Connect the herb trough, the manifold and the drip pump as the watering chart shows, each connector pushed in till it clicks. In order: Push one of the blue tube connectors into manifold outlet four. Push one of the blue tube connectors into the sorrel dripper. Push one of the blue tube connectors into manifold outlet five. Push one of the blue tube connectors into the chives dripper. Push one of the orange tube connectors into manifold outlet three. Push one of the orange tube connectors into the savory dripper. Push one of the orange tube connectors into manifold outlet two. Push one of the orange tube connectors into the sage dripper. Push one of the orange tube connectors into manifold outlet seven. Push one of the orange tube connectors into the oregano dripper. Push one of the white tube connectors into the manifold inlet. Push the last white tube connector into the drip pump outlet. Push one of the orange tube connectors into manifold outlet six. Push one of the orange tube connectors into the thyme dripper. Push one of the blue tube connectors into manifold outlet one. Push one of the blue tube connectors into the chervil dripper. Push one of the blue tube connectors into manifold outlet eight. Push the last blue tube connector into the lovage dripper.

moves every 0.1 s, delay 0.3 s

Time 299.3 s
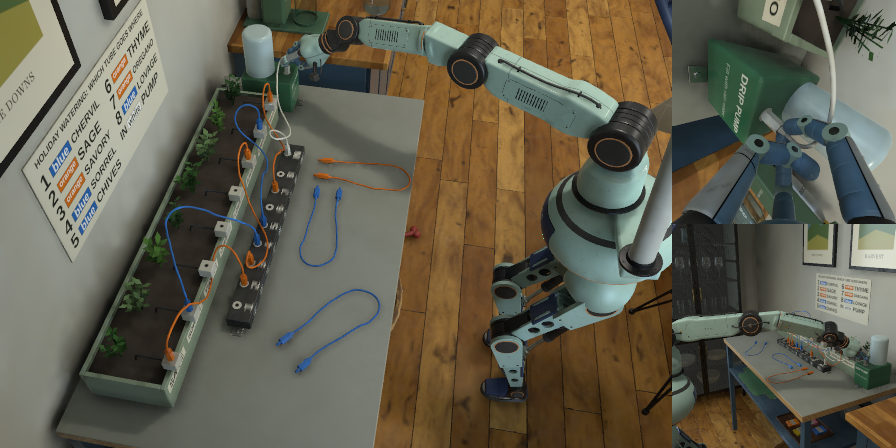C551 R468772629425561526445421525013t500527602i508503641m492504642e586722563

Rt500500502i507503499m493503499
Rt500500502i509505502m491505501
Rt500500503i512508505m488507504
Rt500500501i513509505m487509505
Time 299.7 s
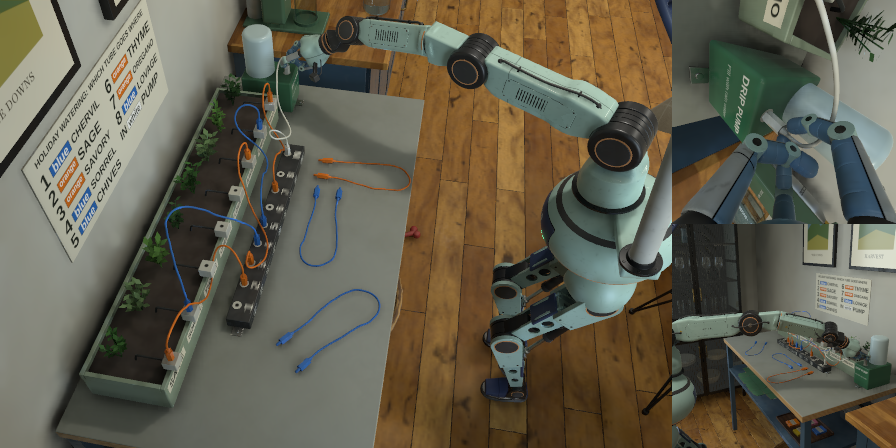C551 R468772629425561526445421525019t500526605i513506640m488507641e586722563

Rt500500498i514509504m486509504
Ri513508502m487508502
Ri512507501m489506501
hold
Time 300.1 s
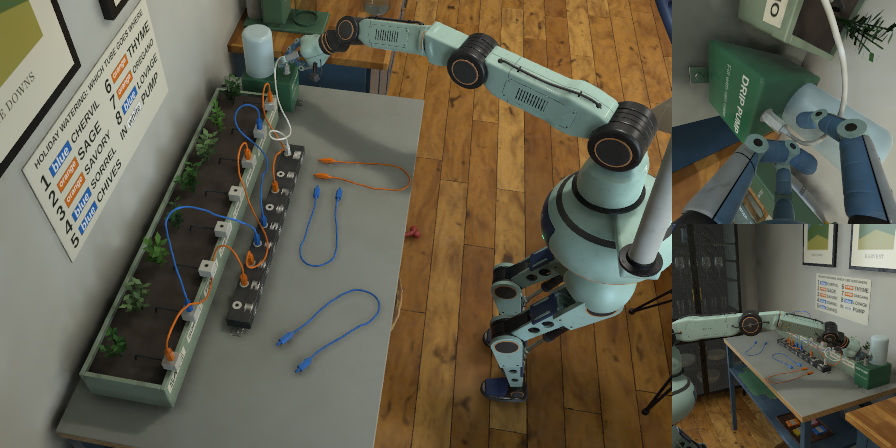C551 R468772629425561526445421525037t500526608i524513644m476513644e586722563

hold
Rt500500501
hold
R501499500t500500502
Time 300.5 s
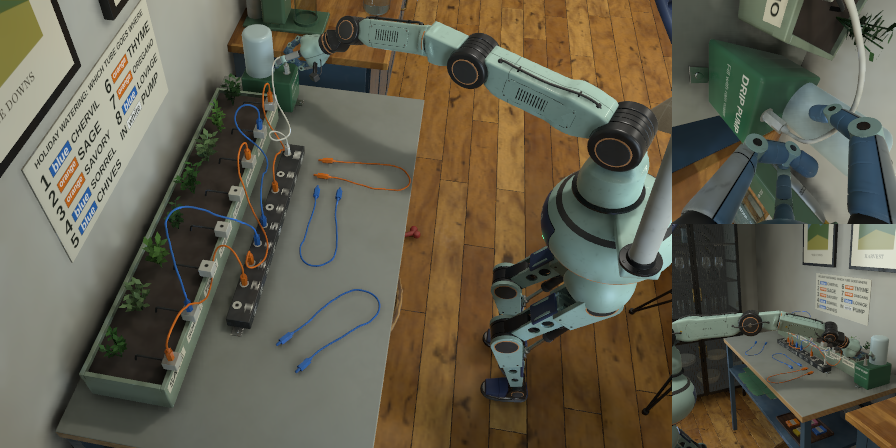C551 R468772629425561526445421525057t500526605i536520646m462521647e586722563

R503495499t500500502
R508490496t500500503
R516486490495504501500
R523484484490509502500
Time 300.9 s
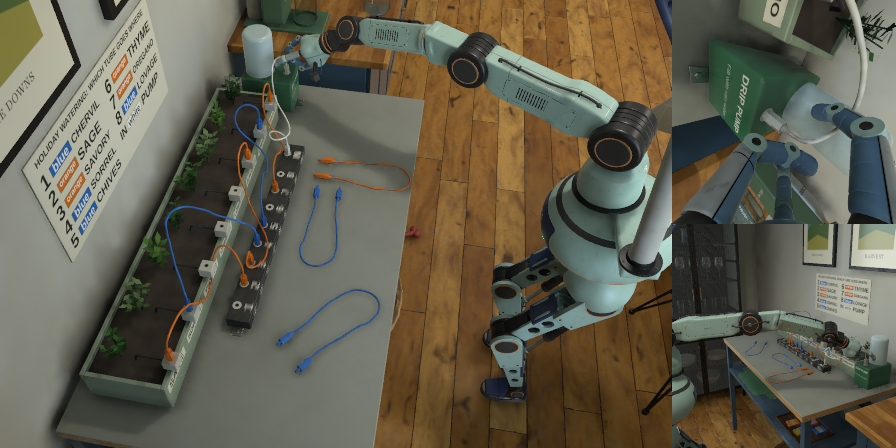C551 R469772629425561526445421525060t500526607i538521646m461522647e586722563

R524491478483515503500
R519502474478520504500
R515508473475523505500
R514509473474523505500
